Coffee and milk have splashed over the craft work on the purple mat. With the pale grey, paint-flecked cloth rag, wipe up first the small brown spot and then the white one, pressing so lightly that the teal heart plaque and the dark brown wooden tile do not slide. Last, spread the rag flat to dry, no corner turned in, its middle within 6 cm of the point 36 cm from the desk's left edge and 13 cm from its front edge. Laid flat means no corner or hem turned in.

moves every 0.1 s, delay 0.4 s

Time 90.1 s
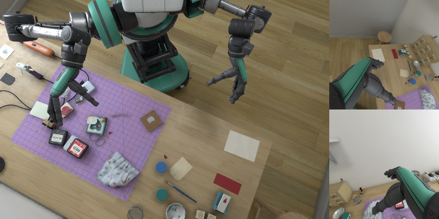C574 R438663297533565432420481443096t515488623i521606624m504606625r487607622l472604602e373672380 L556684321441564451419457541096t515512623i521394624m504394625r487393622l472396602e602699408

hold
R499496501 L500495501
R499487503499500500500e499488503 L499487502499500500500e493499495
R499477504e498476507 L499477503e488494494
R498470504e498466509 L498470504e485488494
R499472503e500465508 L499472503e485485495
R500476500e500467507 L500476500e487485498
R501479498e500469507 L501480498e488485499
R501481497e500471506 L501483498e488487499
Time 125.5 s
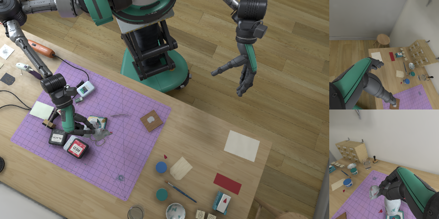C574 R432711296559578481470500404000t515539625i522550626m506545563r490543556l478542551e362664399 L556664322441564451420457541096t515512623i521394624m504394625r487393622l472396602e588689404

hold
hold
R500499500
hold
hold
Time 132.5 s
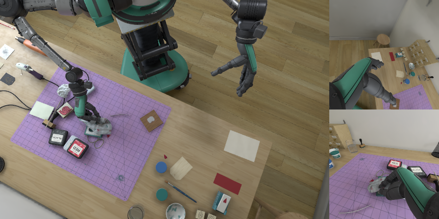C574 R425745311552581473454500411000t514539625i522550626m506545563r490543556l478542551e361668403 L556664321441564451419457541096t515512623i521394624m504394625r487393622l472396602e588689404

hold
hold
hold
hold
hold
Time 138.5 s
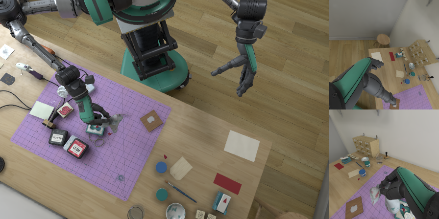C574 R454712302561579496492501400000t513541624i523549625m506545563r490543556l478542551e364669387 L556664321441564451419457541096t515512623i521394624m504394625r487393622l472396602e588689404

R544508498500488500500
R531506499499492500500
R518504500499496500500
R508501501
hold
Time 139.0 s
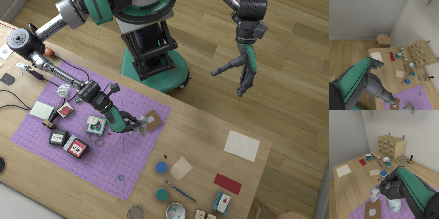C574 R482714299560579514521501402000t512541624i523549625m506545562r490543556l478542551e377685365 L556664321441564451419457541096t515512623i521394624m504394625r487393622l472396602e588689404

R499500500
R499500500
hold
hold
hold
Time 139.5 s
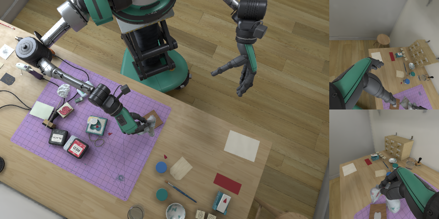C574 R486715299560579515525500403000t512541624i523549625m506545562r490543556l478542551e380687362 L556664321441564451419457541096t515512623i521394624m504394625r487393622l472396602e588689404

hold
hold
hold
hold
hold
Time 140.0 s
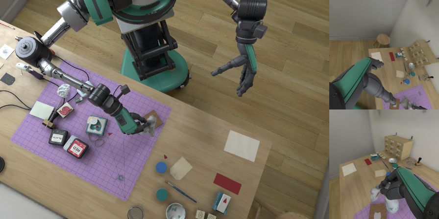C574 R486715299560579515525500403000t512541624i523549625m506545562r490543556l478542551e380687362 L556664321441564451419457541096t515512623i521394624m504394625r487393622l472396602e588689404

hold
hold
R500510502
R500521504
R500531507
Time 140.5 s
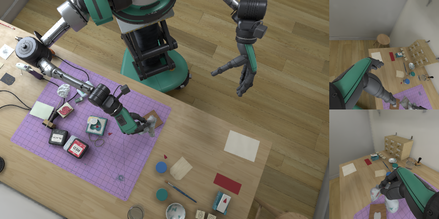C574 R486715299560579515525500403000t512541624i523549625m506545562r490543556l478542551e380687362 L556664321441564451419457541096t515512623i521394624m504394625r487393622l472396602e588689404

R500535509
R500537511
R500535512
R499531514
R499527515500499500500
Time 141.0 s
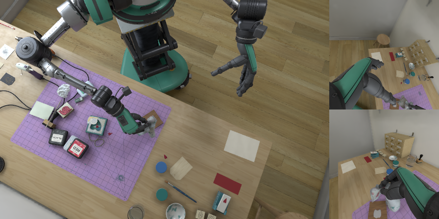C574 R486727302560579515525500403000t512541624i523549625m506545562r490543556l478542551e379689364 L556664321441564451419457541096t515512623i521394624m504394625r487393622l472396602e588689404

R499523516
R499521516
R499520517
R499518517
R499516514
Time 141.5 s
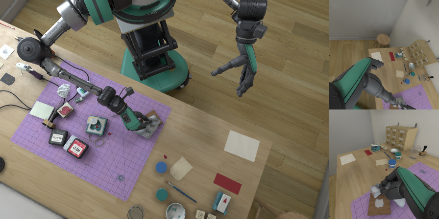C574 R486742309560579516525500403000t512541624i523549625m506545562r490543556l478542551e377692367 L556664321441564451419457541096t515512623i521394624m504394625r487393622l472396602e588689404

R499513509
R500511504
R500509502
R500505501
hold
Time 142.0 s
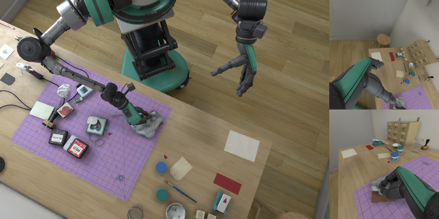C574 R486751316560578516526500403000t512541624i523549625m506545562r490543556l478542551e376693369 L556664322441564451419457541096t515512623i521394624m504394625r487393622l472396602e588689404

R500500500
hold
hold
R501500501
R502501502
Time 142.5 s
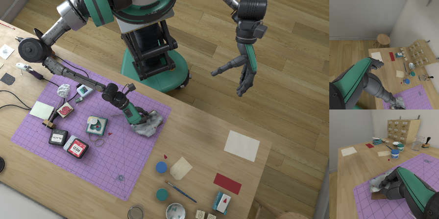C574 R486754317560578516525500403000t512541624i523549625m506545562r490543556l478542551e376694369 L556664321441564451419457541096t515512623i521394624m504394625r487393622l472396602e588689404

R499501502
R495500502
R498499504
R503498505
R503494503
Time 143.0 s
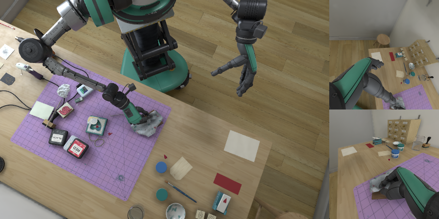C574 R486754317560578516526500403000t512541624i523549625m506545562r490543556l478542551e376695369 L556664321441564451419457541096t515512623i521394624m504394625r487393622l472396602e588689404

R499489501
R500480497
R503472493
R506466491500501500500
R506463491
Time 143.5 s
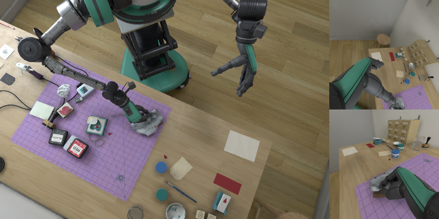C574 R486752319560578516525500403000t512541624i523549625m506545562r490543556l478542551e375693370 L556665321441564451419457541096t515512623i521394624m504394625r487393622l472396602e588689404

R507458492500503500500e503491493
R508453492500505500500
R510450492500507500500
R513451495500507500500
R518460501500511499500
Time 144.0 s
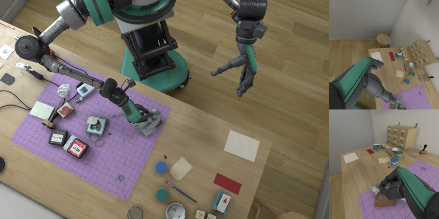C574 R488735314560579514523500403000t512541624i523549625m506545562r490543556l478542551e376689368 L556664321441564451419457541096t515512623i521394624m504394625r487393622l472396602e588689404

R524470508500515498500
R528478512500517497500
R527482513500516498500
R521488510500512499500
R513492507500508499500
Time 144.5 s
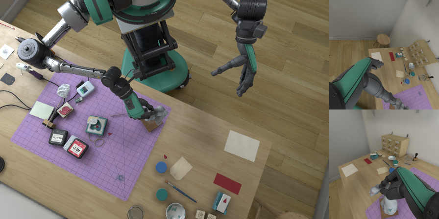C574 R496713313562578504506500400000t512541624i523549625m506545562r490543556l478542551e383691360 L556664321441564451419457541096t515512623i521394624m504394625r487393622l472396602e588689404

R506496503
hold
R500500500500500500500
hold
hold
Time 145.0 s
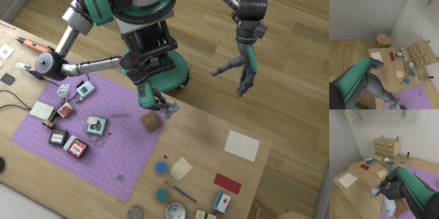C574 R505707317564576492487500401000t512541624i523549625m506545562r490543556l478542551e395695351 L556664321441564451419457541096t515512623i521394624m504394625r487393622l472396602e588689404

hold
hold
hold
hold
hold
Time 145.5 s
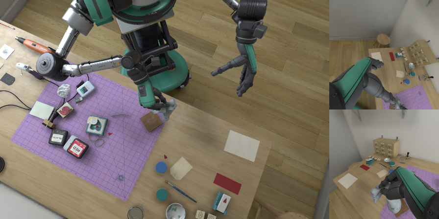C574 R505707317564576492487500401000t512541624i523549625m506545562r490543556l478542551e396696351 L556664321441564451419457541096t515512623i521394624m504394625r487393622l472396602e588689404

hold
hold
hold
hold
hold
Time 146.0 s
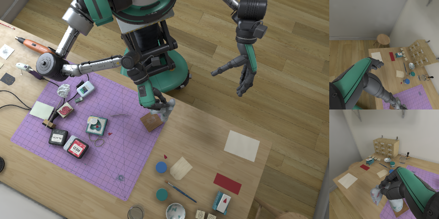C574 R505707317564576492487500401000t512541624i523549625m506545562r490543556l478542551e396696351 L556664321441564451419457541096t515512623i521394624m504394625r487393622l472396602e588689404

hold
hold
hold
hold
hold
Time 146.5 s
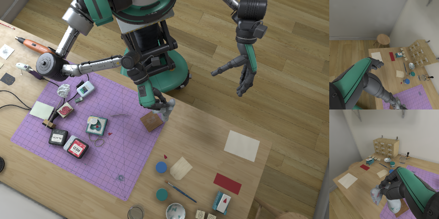C574 R505707317564576492487500401000t512541624i523549625m506545562r490543556l478542551e395696351 L556664321441564451419457541096t515512623i521394624m504394625r487393622l472396602e588689404

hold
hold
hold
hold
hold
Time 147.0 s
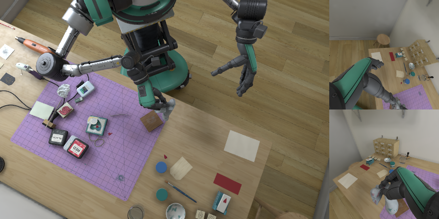C574 R505707317564576492487500401000t512541624i523549625m506545562r490543556l478542551e395696351 L556664321441564451419457541096t515512623i521394624m504394625r487393622l472396602e588689404

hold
R493508493500496501500
R487518485500491501500e478494514
R480529476500487502500e471492519
R476535473500485502500
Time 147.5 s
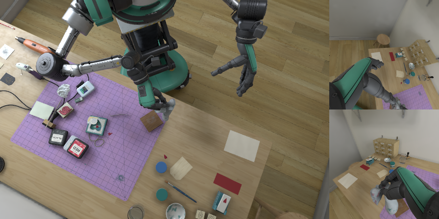C574 R505707317564576492487500401000t512541624i523549625m506545562r490543556l478542551e395696351 L556664321441564451419457541096t515512623i521394624m504394625r487393622l472396602e588689404

R477539478500486502500
R482539487500490501500
R488540499500494500500
R492541508500498500500
R495537513
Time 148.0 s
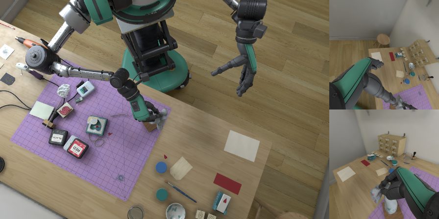C574 R496722307562578505508500400000t512541624i523549625m506545562r490543556l478542551e384693359 L556664321441564451419457541096t515512623i521394624m504394625r487393622l472396602e588689404

R497531515
R498527516
R498525517
R498522515
R498519512
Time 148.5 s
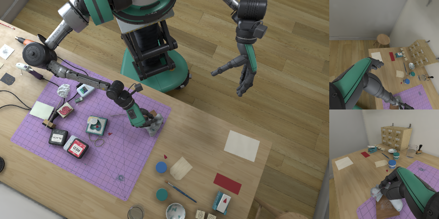C574 R492741310561578508513500401000t512541624i523549625m506545562r490543556l478542551e380696364 L556664321441564451419457541096t515512623i521394624m504394625r487393622l472396602e588689404

R498516509
R499512506
R502508505
R504504505
R500501504
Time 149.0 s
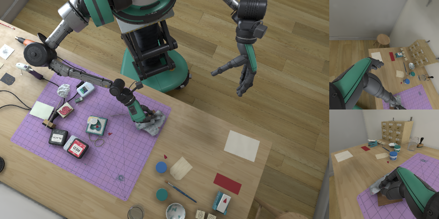C574 R491752317562578508513500401000t512541624i523549625m506545562r490543556l478542551e379699367 L556664321441564451419457541096t515512623i521394624m504394625r487393622l472396602e588689404

R495499503
R497499504
R503499505e501498498
R505495504
R503488501
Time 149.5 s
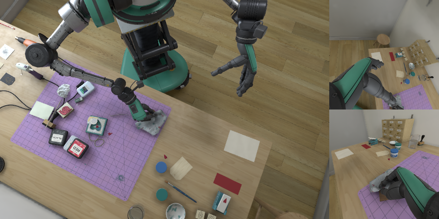C574 R491754319562578508513500401000t512541624i523549625m506545562r490543556l478542551e379699368 L556664321441564451419457541096t515512623i521394624m504394625r487393622l472396602e588689404

R501480498
R503472495
R504467492
R505463491500501500500
R506458491500503500500
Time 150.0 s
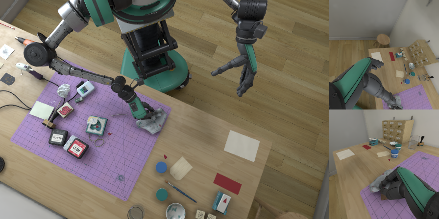C574 R492750321562578508513500401000t512541624i523549625m506545562r490543556l478542551e379698367 L556665321441564451419457541096t515512623i521394624m504394625r487393622l472396602e588689404

R508452491500504500500
R510449491500505500500
R513450493500506500500e517496482
R523454498500510499500
R533459503500514498500
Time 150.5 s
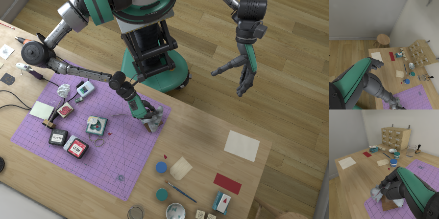C574 R495730316562578506510500400000t512541624i523549625m506545562r490543556l478542551e381694363 L556664321441564451419457541096t515512623i521394624m504394625r487393622l472396602e588689404

R539464507500516498500
R538469508499515498500
R529478507499512498500
R518487504500507499500
R507494502500503500500
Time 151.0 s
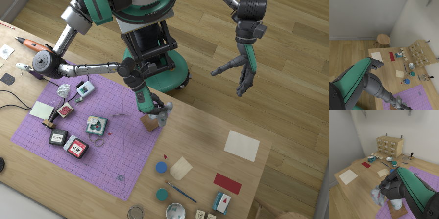C574 R508708315563577494490500400000t512541624i523549625m506545562r490543556l478542551e398696350 L556664321441564451419457541096t515512623i521394624m504394625r487393622l472396602e588689404

R502497501500501500500
hold
R500500500
Re498497499
hold
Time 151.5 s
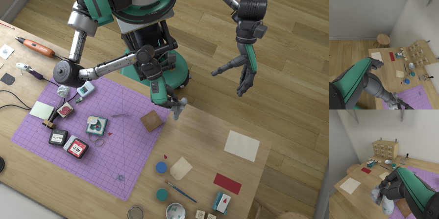C574 R516701316563577486479500402000t512541624i523549625m506545562r490543556l478542551e412697344 L556664321441564451419457541096t515512623i521394624m504394625r487393622l472396602e588689404

hold
hold
hold
hold
hold
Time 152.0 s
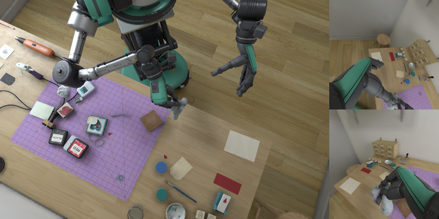C574 R516701316563577486479500402000t512541624i523549625m506545562r490543556l478542551e412696344 L556664321441564451419457541096t515512623i521394624m504394625r487393622l472396602e588689404

hold
hold
hold
hold
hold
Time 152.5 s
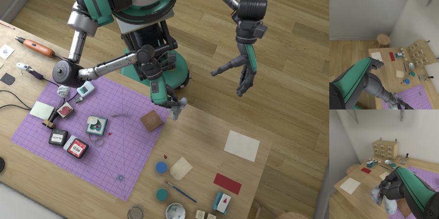C574 R516701316563577486479500402000t512541624i523549625m506545562r490543556l478542551e412696344 L556664321441564451419457541096t515512623i521394624m504394625r487393622l472396602e588689404

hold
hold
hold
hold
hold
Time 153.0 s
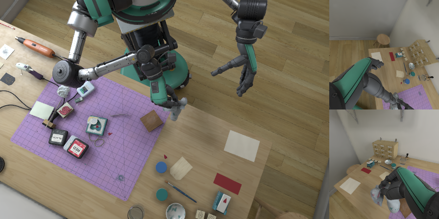C574 R516701316563577486479500402000t512541624i523549625m506545562r490543556l478542551e412696344 L556664321441564451419457541096t515512623i521394624m504394625r487393622l472396602e588689404

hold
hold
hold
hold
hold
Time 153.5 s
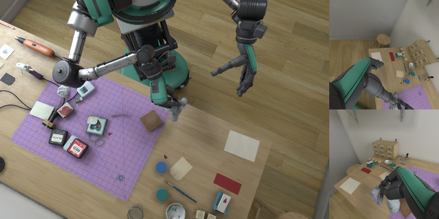C574 R516701316563577486479500402000t512541624i523549625m506545562r490543556l478542551e412696344 L556664321441564451419457541096t515512623i521394624m504394625r487393622l472396602e588689404

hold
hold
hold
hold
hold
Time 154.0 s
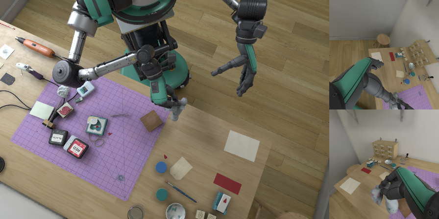C574 R516701316563577486479500402000t512541624i523549625m506545562r490543556l478542551e412696344 L556664321441564451419457541096t515512623i521394624m504394625r487393622l472396602e588689404

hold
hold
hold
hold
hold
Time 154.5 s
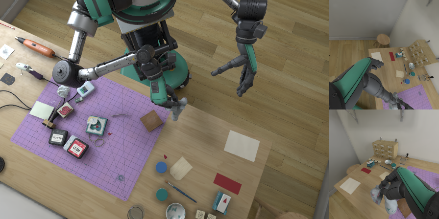C574 R516701316563577486479500402000t512541624i523549625m506545562r490543556l478542551e412696344 L556664321441564451419457541096t515512623i521394624m504394625r487393622l472396602e588689404

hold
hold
Lm500502500
Li498500500m500519499r500511501l500502501
Li496500500m500544485r500542494l502524507
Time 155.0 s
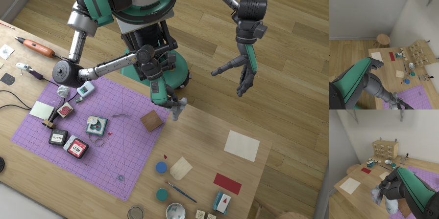C574 R516701316563577486479500402000t512541624i523549625m506545562r490543556l478542551e412696344 L556664321441564451419457541096t515512623i521394624m504394625r487393622l472396602e588689404

Li495500500m502555462r502563467l506554496
Lm502541456r503551448l507561468
Li498500500m502517469r502523457l505538455
Ll501511465
Lm500501494l500500486
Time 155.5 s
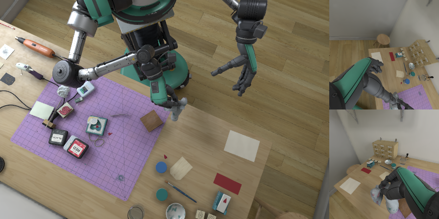C574 R516701316563577486479500402000t512541624i523549625m506545562r490543556l478542551e412696344 L556664321441564451419457541080t515512623i517394624m504439609r488438613l474423609e588689404

Lm500500496r500500498l500499494
Lr500499496
R501500501500501500500 L501505503498501499500t500494501i500506501e506504509
R502500501 L503515508494503498500t500489501i500511501e515511522
R506500503500502500500 L505527514490506497500t500488501i500511501e522524537
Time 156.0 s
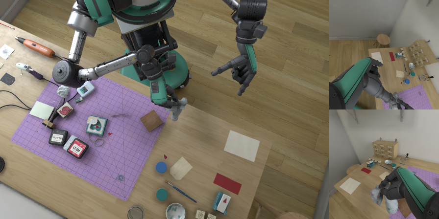C574 R516701316563577486479500402000t512541624i523549625m506545562r490543556l478542551e412696344 L556664321441564451419457541072t515512623i515395624m506457576r490461570l478462562e588689404

R509501504500504500500 L507537519487509497500t500487500i500512500
R512501505500505500500 L508541521485510496500t500487500i500514500e514545554
R515501506500506500500 L508542521484510495500t500487500i500513500
R516501508500507500500 L507542522484509495500t500487500i500512500
R516501508500507500500 L507543522485509495500t500495500i500504500m500500499r500500499l501500499
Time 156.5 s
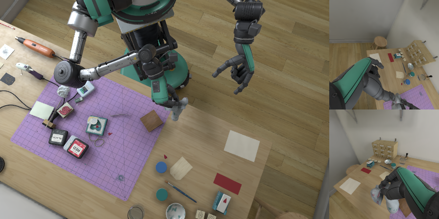C574 R518701317562577484476500403000t512541624i523549625m506545562r490543556l478542551e415696343 L557674326440560448422466552052t515499624i516408625m506456575r490460567l478461560e596698417

R516502507499506500500 L505542519485510495500t501486498i501514498m500500497r500500497l501500497
R514502505499506500500 L501540514485510496500t500499500i500503500m500501500r500500499l501500500
R512502505500505500500 L494538506489508497500i499500500m500500501l500500501
R510501505500505500500 L487536498494507499500t499503501i499496501r500500501
R508500504500504500500 L482533490498507500500
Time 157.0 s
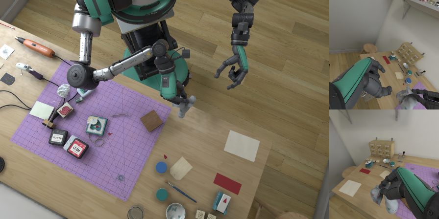C574 R526702320560576477465500406000t512542624i523549625m506545562r490543556l478542551e428697341 L561696336435551444430490571026t515482624i516425625m506456574r490460566l479461559e598715450

R507500502 L479530485500506500500t500499500
R505500502500502500500 L480523486500505500500
R503500501 L485517490501503500500
R501500501 L492509495500502500500
L496503498
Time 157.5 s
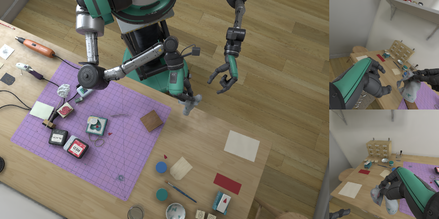C574 R531703322558577473458500409000t512542624i523549625m506545562r490543556l478542551e436697341 L554713335429547447441500581026t515481625i515425625m506456574r490460566l479461560e593722458

L499500500500500500500
L500500500
hold
hold
hold
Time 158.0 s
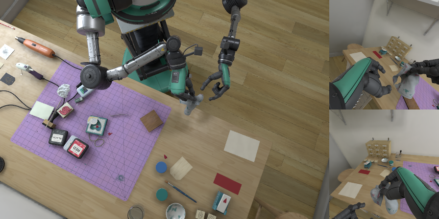C574 R532703322558576472457500410000t512542624i523549625m506545562r490543556l478542551e438697341 L550718332427547450444500583025t515481624i515425625m506456574r490460566l479461560e591725455

hold
hold
hold
L499500500
L495500496t500495500i500505500
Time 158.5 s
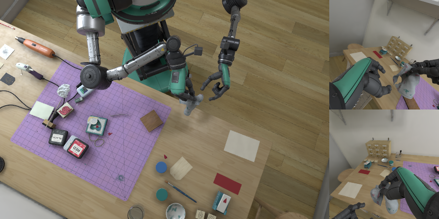C574 R532703322558576472457500410000t512542624i523549625m506545562r490543556l478542551e438697341 L550718332427547450443500582025t515481624i515425625m506456574r490460566l479461560e591725455

L489501492
L485502489t500495500i500505500
L484504488i500503499
L485505489t501489497i501512497m500500498r500500498l500500498
L487505491t500498500i500502500m500500499r500500501l501500500
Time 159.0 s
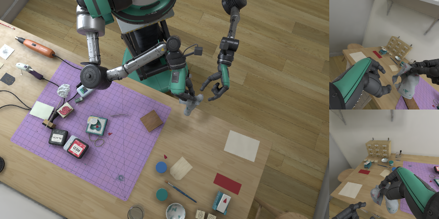C574 R532703322558576472457500410000t512542624i523549625m506545562r490543556l478542551e438697341 L548719330427547450444500583020t515478624i515429625m506456574r490460566l479461560e590726452

L490505493t500492498i500507499m500500498r500500499l500500499
L492504495t499505501i499495501m500500501r500500501l500500501
L495503497i499496501
L498501499
hold
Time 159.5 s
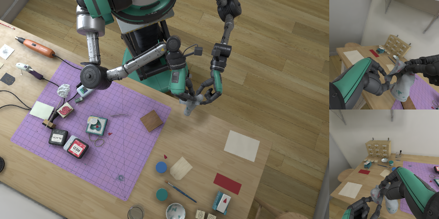C574 R532703322558576472457500410000t512542624i523549625m506545562r490543556l478542551e438697341 L541721325427547450444500583010t516471623i516436624m506456573r490460566l479461559e585731446

hold
hold
Lt500497500i500503500
Lt500495500i500505500
Li500505500
